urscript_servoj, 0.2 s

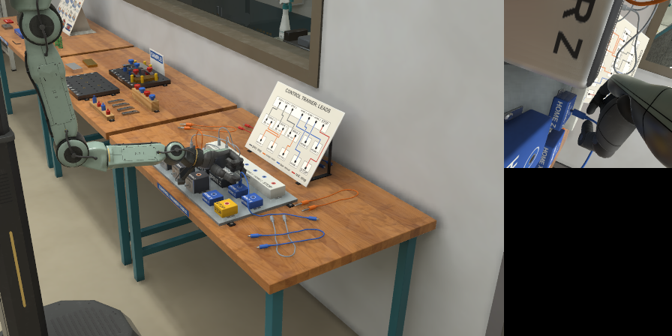R joints 9 0 84 -39 -14 -35, 665 -165 78, 50 -78 -37, 84 54 1, 7, tips 21 37 129, 24 71 131, 8 54 76, -13 52 68. Torso joints 695. Base. Camera -342 -1847 1078, 47 76 -44, 85 -52 1
servoj([0.1572, 0.0044, 1.4622, -0.6730, -0.2464, -0.6194])
rq_move(239)
set_thumb([0.021, 0.037, 0.129])
set_index([0.024, 0.071, 0.131])
set_middle([0.008, 0.054, 0.076])
set_ring([-0.013, 0.052, 0.068])
set_torso([0.695])
set_base([0.000, 0.000, 0.0000])

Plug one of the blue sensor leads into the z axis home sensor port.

servoj([0.1568, 0.0045, 1.4615, -0.6756, -0.2466, -0.6182])
rq_move(241)
set_thumb([0.022, 0.038, 0.129])
set_index([0.023, 0.073, 0.131])
set_middle([0.008, 0.052, 0.085])
set_ring([-0.013, 0.049, 0.075])
set_base([0.000, 0.000, -0.0002])
